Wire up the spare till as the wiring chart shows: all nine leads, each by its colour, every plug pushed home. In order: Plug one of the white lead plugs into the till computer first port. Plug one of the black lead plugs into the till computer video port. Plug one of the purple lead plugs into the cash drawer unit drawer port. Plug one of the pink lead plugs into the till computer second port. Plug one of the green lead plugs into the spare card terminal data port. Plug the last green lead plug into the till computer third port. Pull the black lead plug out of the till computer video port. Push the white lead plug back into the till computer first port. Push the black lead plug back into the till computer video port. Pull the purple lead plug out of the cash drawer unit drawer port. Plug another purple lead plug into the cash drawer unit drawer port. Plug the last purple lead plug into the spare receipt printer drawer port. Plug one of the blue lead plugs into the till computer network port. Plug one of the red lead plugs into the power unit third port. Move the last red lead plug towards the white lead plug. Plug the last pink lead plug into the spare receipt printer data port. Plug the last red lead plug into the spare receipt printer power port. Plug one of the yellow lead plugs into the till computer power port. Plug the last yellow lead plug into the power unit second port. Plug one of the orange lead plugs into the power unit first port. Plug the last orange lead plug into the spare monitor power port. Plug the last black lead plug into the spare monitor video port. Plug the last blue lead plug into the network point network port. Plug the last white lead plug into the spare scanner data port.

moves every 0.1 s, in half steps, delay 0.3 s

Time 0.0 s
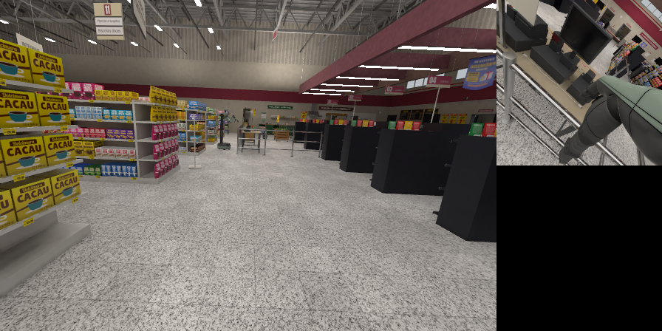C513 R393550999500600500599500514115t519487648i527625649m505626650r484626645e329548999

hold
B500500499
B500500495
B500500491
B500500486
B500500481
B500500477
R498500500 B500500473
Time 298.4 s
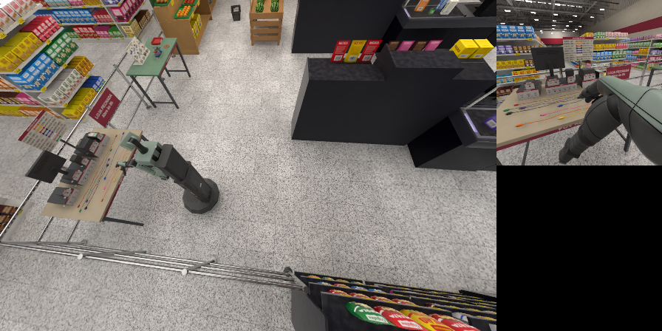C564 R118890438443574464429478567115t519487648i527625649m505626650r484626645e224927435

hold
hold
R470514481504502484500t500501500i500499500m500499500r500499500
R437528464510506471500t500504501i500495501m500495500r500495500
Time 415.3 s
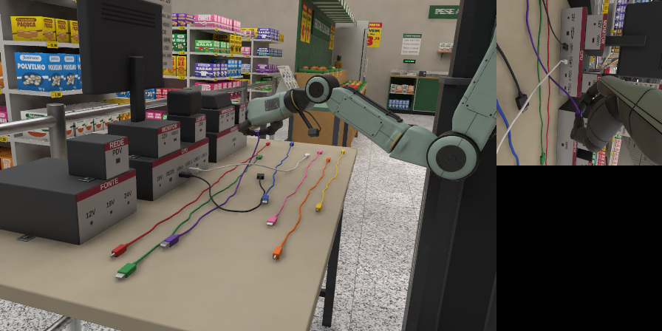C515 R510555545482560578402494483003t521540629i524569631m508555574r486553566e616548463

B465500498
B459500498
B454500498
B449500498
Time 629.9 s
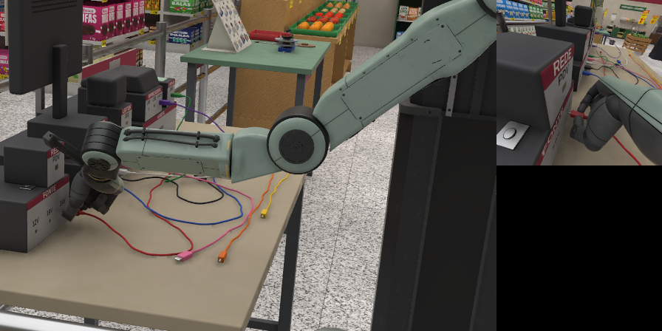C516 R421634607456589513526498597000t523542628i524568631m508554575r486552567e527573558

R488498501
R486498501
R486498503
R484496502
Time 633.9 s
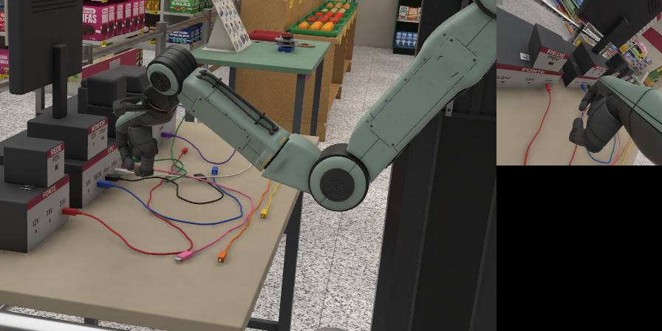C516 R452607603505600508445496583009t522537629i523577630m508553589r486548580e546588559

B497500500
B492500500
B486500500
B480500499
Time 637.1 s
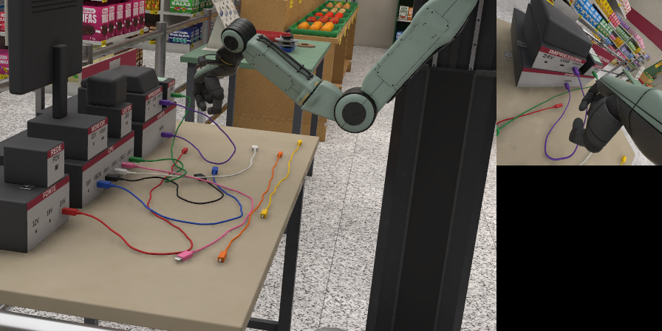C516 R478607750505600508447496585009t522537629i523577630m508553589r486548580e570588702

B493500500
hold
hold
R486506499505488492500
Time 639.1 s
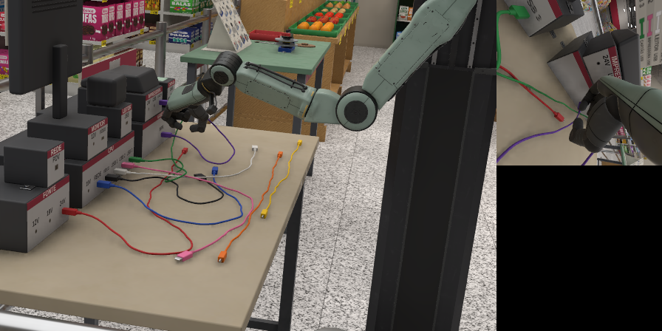C516 R462623758508584554403495522009t522537629i523577630m508553589r486548580e571588709

R500508500502496500500
hold
hold
hold
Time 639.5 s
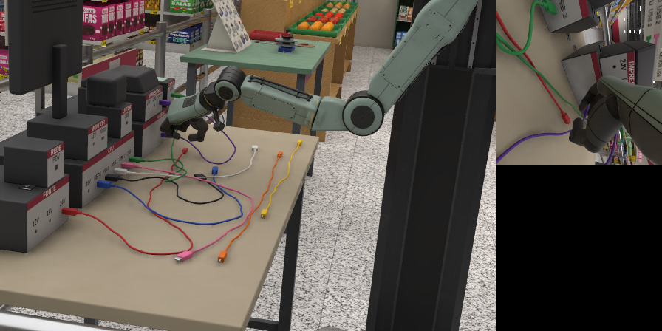C516 R462629758501579561401494510009t522537629i523577630m508553589r486548580e575591708

hold
hold
R502498502
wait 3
R501516508514502499500
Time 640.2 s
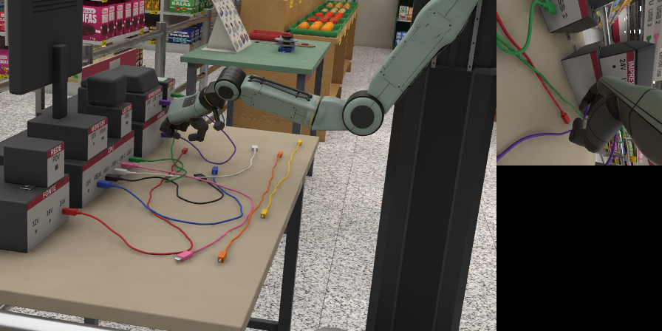C516 R462629758501580560401495510009t522537629i523577630m508553589r486548580e575591708

R502532516528504497500
R501540510535502495500
R500538504532502497500
R500534500520502500500
R500524498
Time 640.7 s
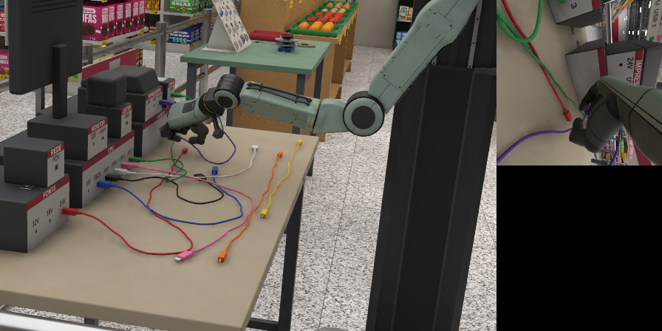C516 R462632761503573568401495511009t522537629i523577630m508553589r486548580e575591707

R500512500
R502506500500498498500
R502506500
Rt502499500i500499500
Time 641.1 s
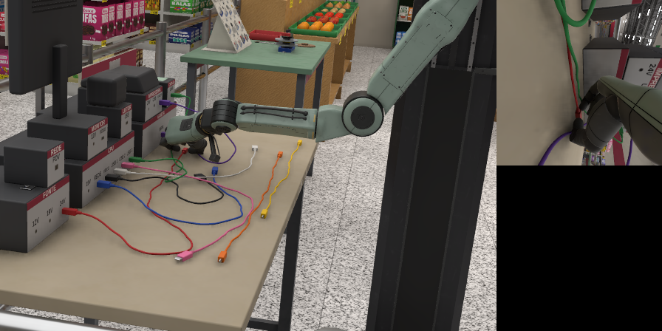C516 R462638762505561579401494511009t521537629i523577630m508553589r486548580e574591705

Rt502500500i500498500
Rt502504500i501495500
hold
Ri500495500
Ri501495500
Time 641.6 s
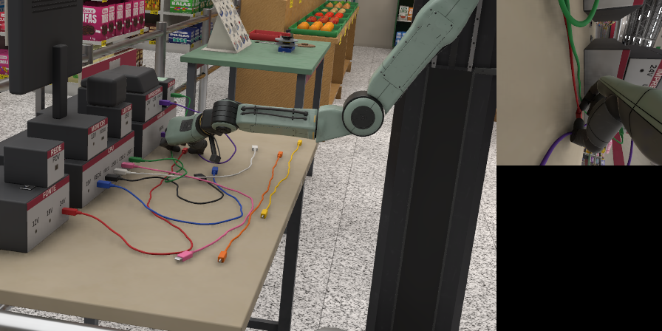C516 R462638762505561579401494510009t521537628i523576630m508553589r486548580e574591705

Ri501495500
Rt501502501i501495500
Rt500503501i500495500
Rt500499500i500499499
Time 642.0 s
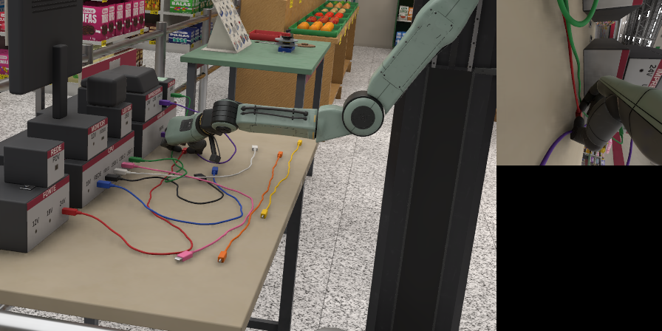C516 R462638762504561579401494510003t522541628i524571631m508553589r486548580e574591705

Rt501508496i501491495m500500498r500500498
Rt502516491i503484490m500500496r500500496
Rt503522488i504479487
Rm500500496r500500496
Rt503520489i499481488m500500496r500500497
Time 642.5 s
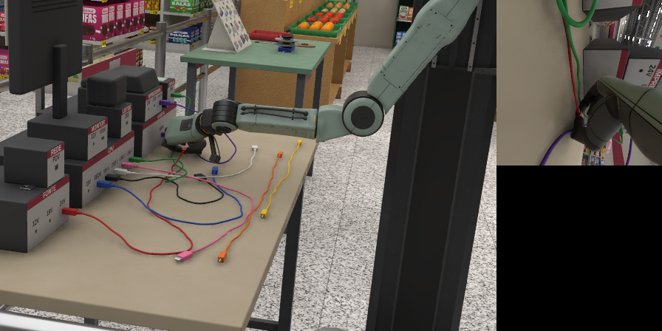C516 R462638762504561579401494510000t522542628i524569631m508553589r486548579e574591705

R502512500i502480488m500500496r500500497
R502510502i503479487m500500496r500501497
Rm500500496r500501497
R502508504
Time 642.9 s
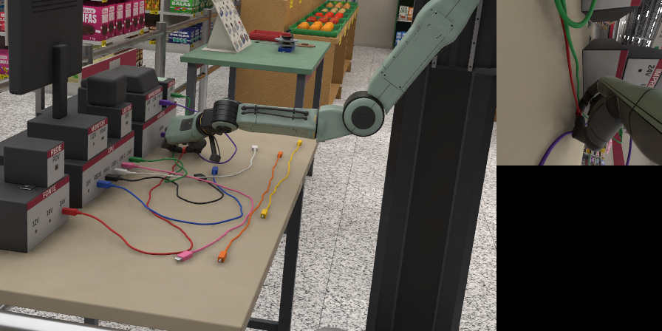C516 R462638761504561579401493510000t520543628i526569631m508553584r486548574e574591705

R506506503m500500497r500501497
R520494498
R535476493t505521488m500501498r500501498
R549454493
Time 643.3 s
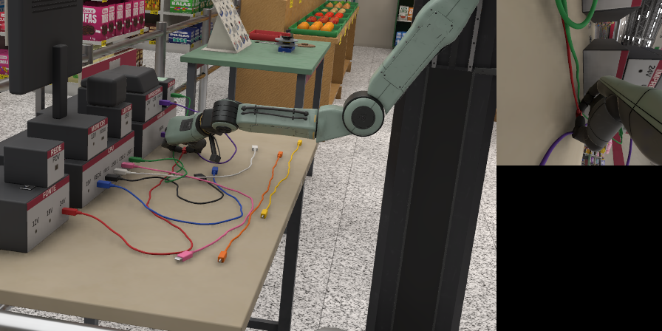C516 R462638761504561579401494510000t520543628i525568631m508553579r486549571e574591705

R561442494i504479486r500501499
R571440509500500500500
R576442528
R575454550500500498500
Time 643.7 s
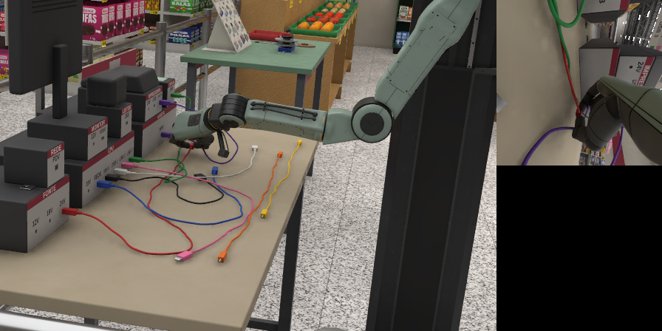C516 R468633760504561579401494510000t520543628i525568631m508554576r486551568e582595704

R569468569500498498500
R556490584
R539510590502500500500
R519528586502500500500
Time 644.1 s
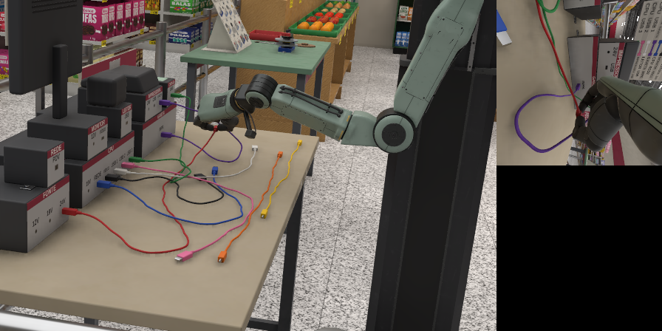C516 R485621766503562579401494509000t520543628i525568631m508554576r486551568e596600704

R502542577
R488546561
R479548544500498500500
R477546528
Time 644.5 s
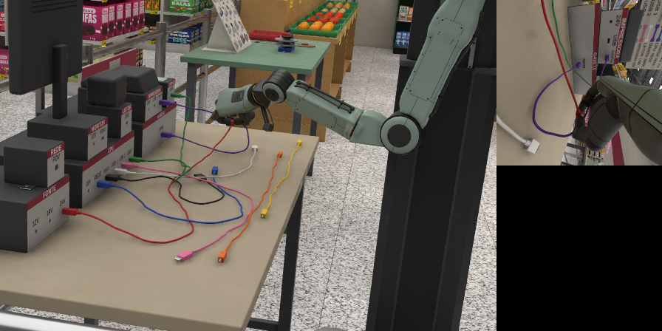C516 R493622785502562579400494508000t520543628i525568631m508554576r486551568e601601709

R476540518
R479532508
R483524504
R490516503
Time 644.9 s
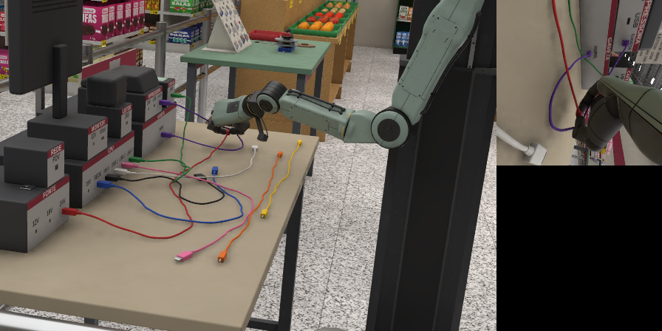C516 R489632796502561579400495507000t520543628i525568631m508554576r486551568e596599713

hold
hold
R502502498
hold
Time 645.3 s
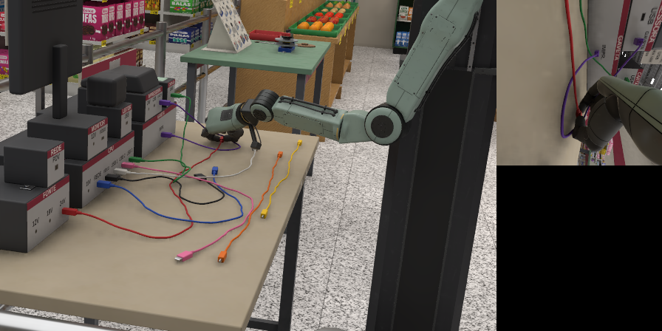C516 R486638797502561579400494507000t520543628i525568631m508554576r486551568e592598715

R500500500t505517491i503483489m500500502r500500502
Rt503506496i501495495m500499507r500499506
Rt503496500i499506499m500499510r500497509
Rt502493501i499508500m500501509r500499507
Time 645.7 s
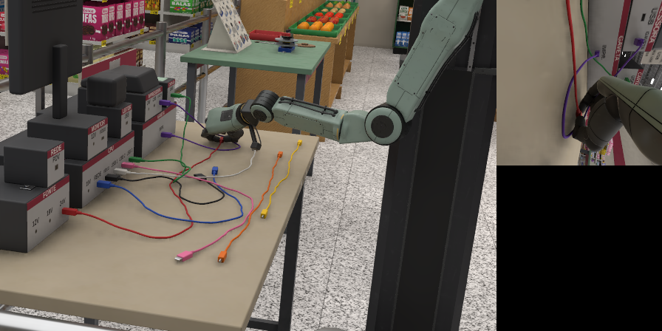C516 R486638797502561579400494507000t520543628i525568631m508554576r486551568e592598715

Rt501492502i498508501m500500509r500499506
Rt501493501m499500508
Rt500495501i499501500r500499503
hold
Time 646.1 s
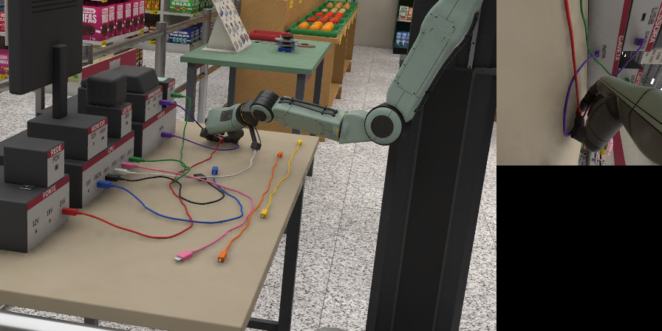C516 R486638797502561579400494507003t522541628i524573630m508553585r486549576e592598715

Rt500499500i500498499m500500499
Rt500504499i501496498m501499496r500500498
R500492500r500500496
R500482500m500499496
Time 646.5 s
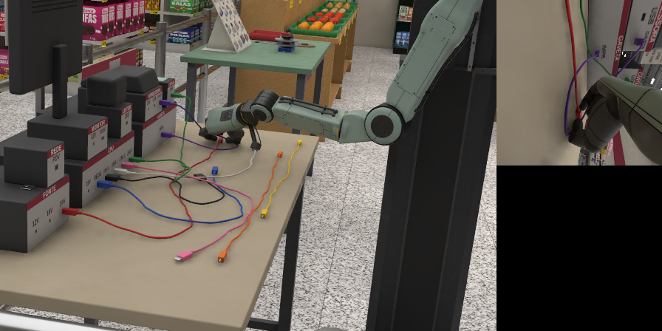C516 R486638797502561579400494507011t522535629i523578631m507552593r486548580e592598715

R500474500t500499501i500502501m500501500r500500502
R500468500
R499466494i499502501
R500468484
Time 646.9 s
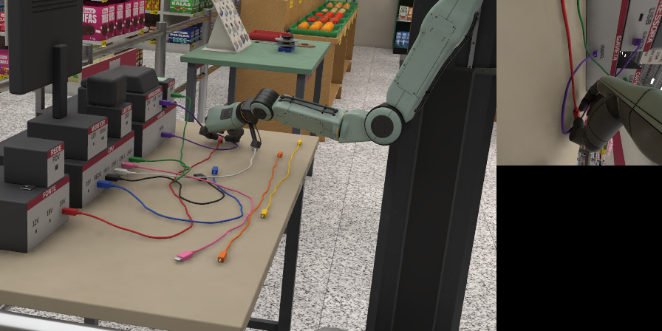C516 R486636797502561579400494507006t522538628i524574629m508551588r486548577e592598715

R499480486
hold
hold
R500500500
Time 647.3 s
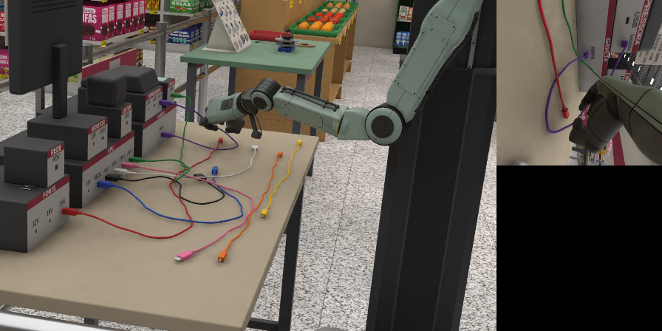C516 R486629796502562579400494507009t522536629i524576630m508552589r486548580e593598714

hold
R503502494
R510506481
R520506466
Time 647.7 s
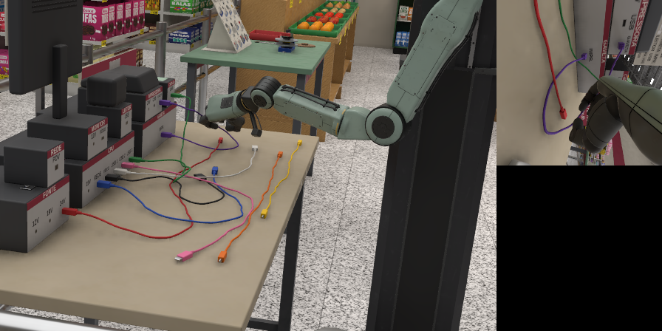C516 R486628795502561579400494507009t522536629i524576630m508552589r486548580e593598714

R529506455
R533504449
R534500443
R534494443
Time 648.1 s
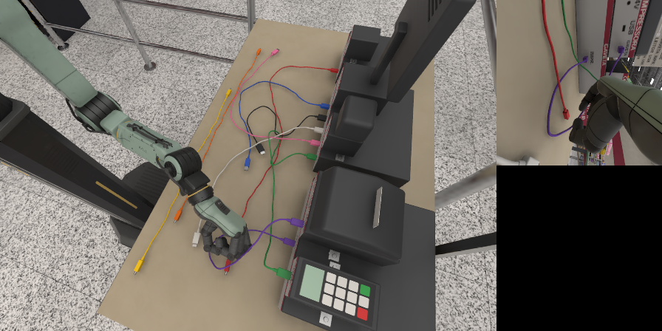C562 R480659269485562423597494477009t522536629i524576630m508552589r486548580e386629365

R476492562
R478488564
R480482563
R485484551
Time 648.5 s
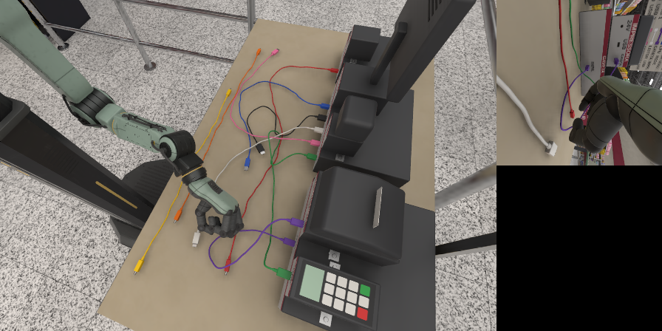C562 R474658283485561422597494477009t522536629i524576630m508552589r486548580e378632373

R494492524
hold
hold
R500500500
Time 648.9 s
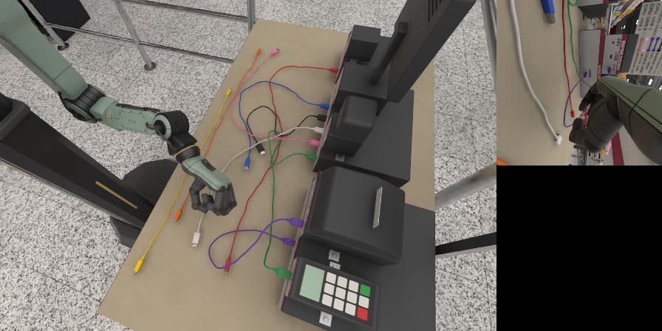C562 R470655296485561422597494477009t522536629i524576630m508552589r486548580e370633379

R503490514502502500500t500498500i500502500
R513468547508502497500
R523456577514504497500i500502500
R528462590520506497500
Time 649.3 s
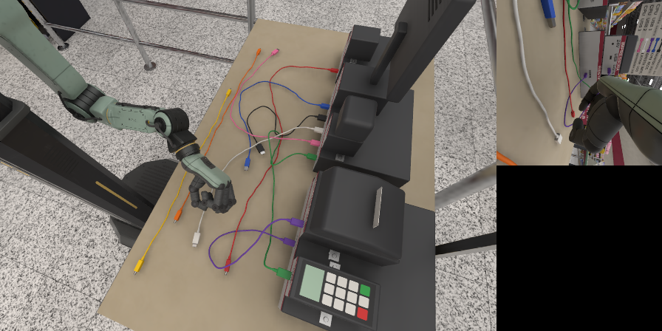C562 R470655297485561423597494477009t522536629i524576630m508552589r486548580e370633379

R531472596524508494500
R531478598526508492500
R531482598526508494500
R531484600526508494500
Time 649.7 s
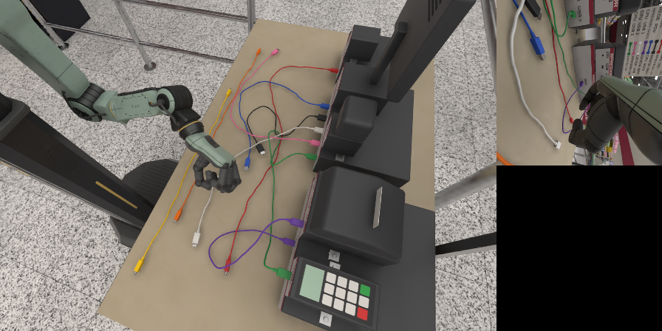C562 R474648312485569429596494473012t522534629i523578630m508552589r486548580e374633379

R531486600528508492500
R531488598528508492500
R531490598526508492500
R531492600525508490500
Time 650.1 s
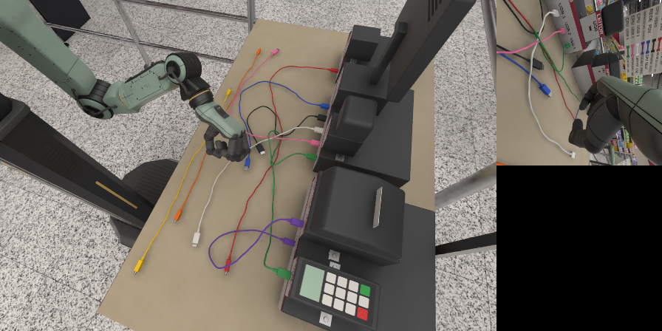C562 R480644334485581444594495467012t522534629i523578630m508552589r486548580e381632381

R529492600525508490500
R529494598525508490500
R529496600525506490500
R529498598525506490500
